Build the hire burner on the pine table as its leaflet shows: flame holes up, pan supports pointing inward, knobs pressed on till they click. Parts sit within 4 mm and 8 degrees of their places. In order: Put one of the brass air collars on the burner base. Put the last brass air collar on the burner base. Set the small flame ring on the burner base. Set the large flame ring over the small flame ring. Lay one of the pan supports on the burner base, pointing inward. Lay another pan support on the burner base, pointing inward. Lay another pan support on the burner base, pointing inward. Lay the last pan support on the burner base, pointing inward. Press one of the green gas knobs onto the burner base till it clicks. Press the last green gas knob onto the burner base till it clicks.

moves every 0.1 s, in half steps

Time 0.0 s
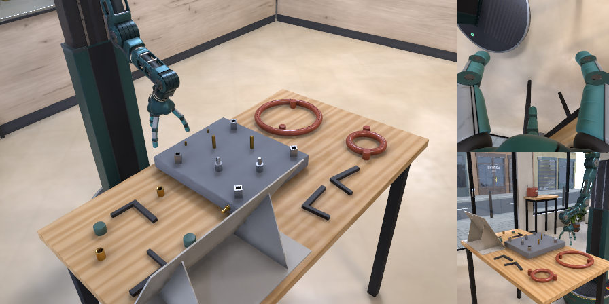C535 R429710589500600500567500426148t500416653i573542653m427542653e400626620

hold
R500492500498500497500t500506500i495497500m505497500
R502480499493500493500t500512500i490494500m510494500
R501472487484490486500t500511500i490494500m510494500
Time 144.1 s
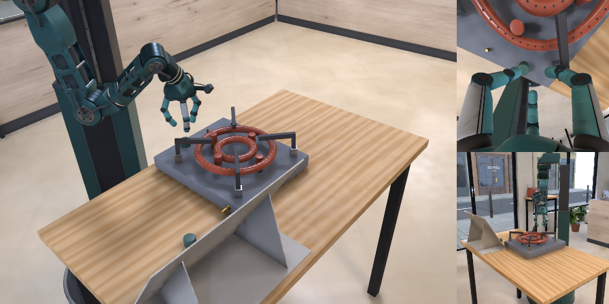C535 R458665528501600498430499429048t500468652i528516652m471517653e391648527

R515458384501508502500
R515486373502510503500
R513506369504510502500
R511518370504510502500
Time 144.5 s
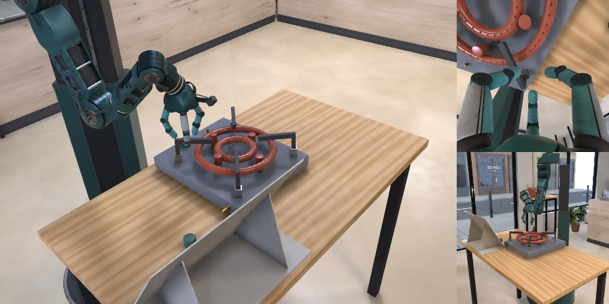C535 R461662503500600501425501433048t500467652i528516652m471517653e400644517

R510528373504510502500
R510532373501510502500
R510536373500510500500
R510538376500510500500
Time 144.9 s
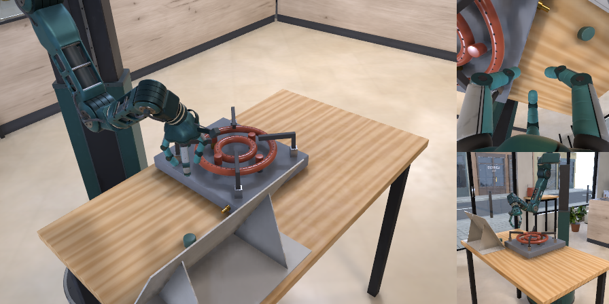C535 R463669476499600503421501439048t500467652i528516652m471517653e404640505

R508542377498510501500
R506544378497510499500
R506552378494512499500
R505558384493512497500
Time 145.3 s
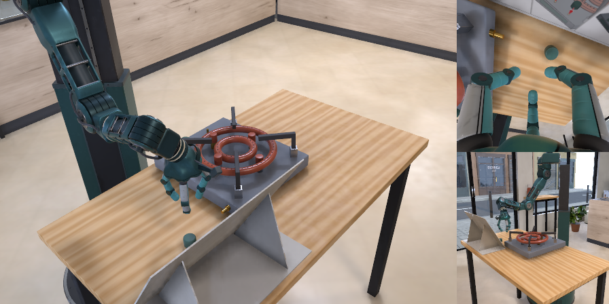C535 R465679451499600503416500445048t500467652i528516652m471517653e408633492

R504560412493508497500
R503560451494504499500
R503558482
R502556496
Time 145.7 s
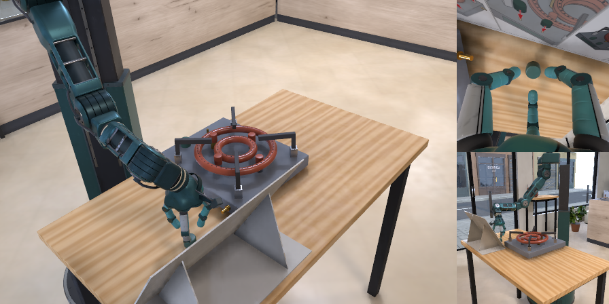C535 R465690442499600501415500448048t500467652i528516652m471517653e410628484

R501546502
R501538502
R501528502
R500518500
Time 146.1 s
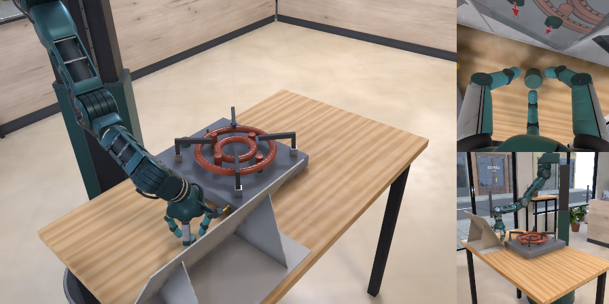C535 R465699442500600500415500448048t500467652i528516652m471517653e411627483

R500510500
hold
hold
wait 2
R498502501t500504500i497498500m504498500
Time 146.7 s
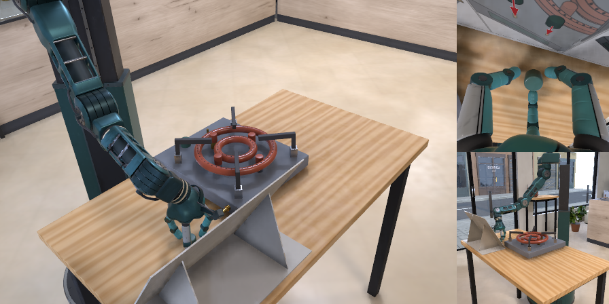C535 R465699442500600500415500448048t500467652i528516652m471517653e411626483

R494502501t500509500i492495500m508495500
Rt500503499i496498499m505497499
Rt500512495i484491493m516491493
Rt500503500i498499500m503498500
